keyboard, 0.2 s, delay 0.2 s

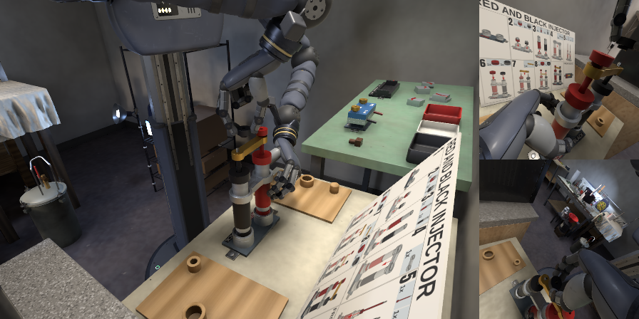R -3 191 485, 0 100 0, -98 0 18, 20, tips 15 29 124, 24 64 125, 6 64 125, -10 43 56, -22 42 51. L 36 369 546, -67 57 -47, -57 0 82, 52, tips 15 -13 124, 24 -80 125, 6 -80 125, -10 -40 66, -21 -39 60. Base. Camera 475, -3 47 88, 100 6 0

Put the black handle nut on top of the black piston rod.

R> a1 f8 x15 L> x1
